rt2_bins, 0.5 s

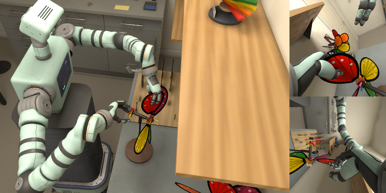R 416 -284 1281, 70 22 -67, -8 97 23, 26, tips 13 20 104, 20 59 106, 5 58 105. L 510 -166 1231, 1 -11 -99, -57 82 -10, 0, tips 13 -35 104, 20 -43 106, 5 -44 105. Base. Camera 480 -810 1994, -1 66 -75, 100 5 3

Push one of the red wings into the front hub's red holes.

0 128 128 128 128 128 128 174 128 128 128 128 128 128 128 128 128 128 127 122 130 124 137 255 128 128 128 128 129 127 128 128 128 128 128 128
